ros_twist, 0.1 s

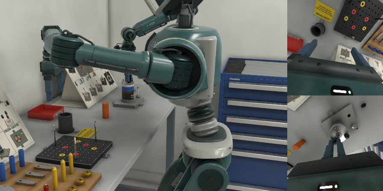R 280 -432 135, 0 0 -100, -45 -89 0, 13. L 483 21 188, 0 0 -100, 0 100 0, 110. Base. Camera 28 1324 570, 10 -95 -28, -99 -10 1

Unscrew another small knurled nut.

right_twist: {linear: {x: 0.000, y: 0.000, z: 0.000}, angular: {x: 0.00, y: 0.00, z: 2.07}}
right_gripper: {position: 0.000}
left_twist: {linear: {x: 0.000, y: 0.000, z: 0.000}, angular: {x: 0.00, y: 0.00, z: 0.00}}
left_gripper: {position: 0.110}
cmd_vel: {linear: {x: 0.000, y: 0.000}, angular: {z: 0.00}}
